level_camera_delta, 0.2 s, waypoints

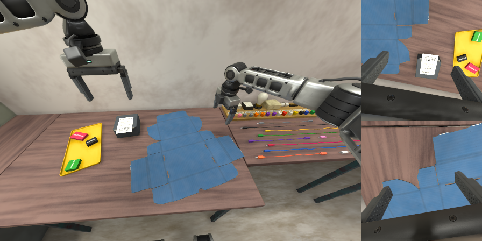R 201 387 455, -1 100 5, 29 5 -96, 110. L -219 201 321, 0 100 0, -100 0 -9, 110. Base. Camera 537, 0 69 72, 100 0 0

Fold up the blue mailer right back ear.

R504506494495499499500 L499500500 B500500500
